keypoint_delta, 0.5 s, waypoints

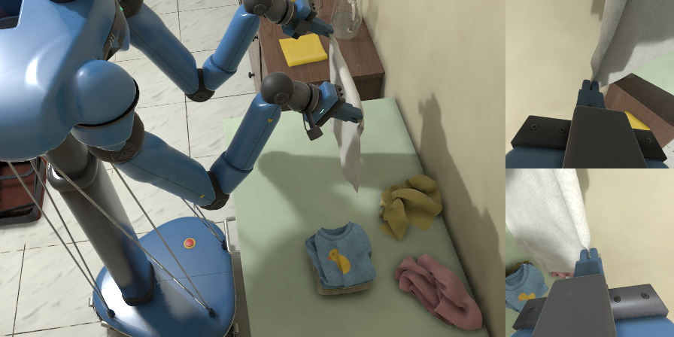R 200 965 845, 83 55 11, 54 -84 7, 4. L 159 966 1154, 83 55 11, -54 84 -7, 2. Base. Camera 2172, -4 81 58, 100 5 0

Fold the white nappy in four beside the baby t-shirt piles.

R526510525498504499502496504 L508509522502498498497506499 B500500500
